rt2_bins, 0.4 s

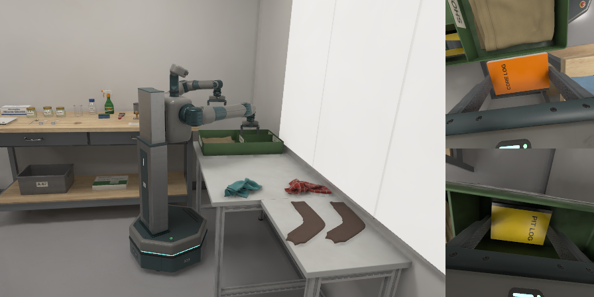R 759 3 804, 0 0 -100, 90 -43 0, 124. L 552 204 997, 0 0 -100, -90 43 0, 124. Base. Camera -902 -1870 1536, 57 76 -31, 81 -58 4

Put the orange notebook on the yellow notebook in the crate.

0 128 127 126 128 128 128 32 128 128 128 128 128 128 32 128 128 128
